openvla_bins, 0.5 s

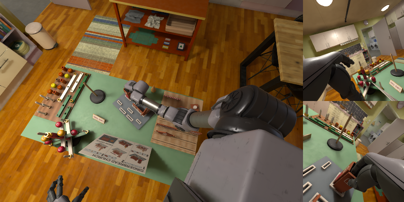R -158 -68 955, -4 32 95, -79 -59 17, 5, tips 15 37 125, 21 58 125, 5 56 126, -12 43 56, -28 41 51. L -324 346 517, -28 -17 95, 79 53 32, 96, tips 15 12 123, 26 -105 124, 5 -106 125, -16 -106 122, -40 -102 103. Base. Head -59 69. Camera 1001, 0 -36 -93

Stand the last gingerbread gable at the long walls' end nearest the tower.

128 128 128 128 128 128 31 128 126 128 128 130 128 128 132 128 128 127 132 129 126 132 128 128 128 128 128 128 255 128 128 128 128 128 128 128 128 128 128 128 128 128 128 128 128 128 128 128 128
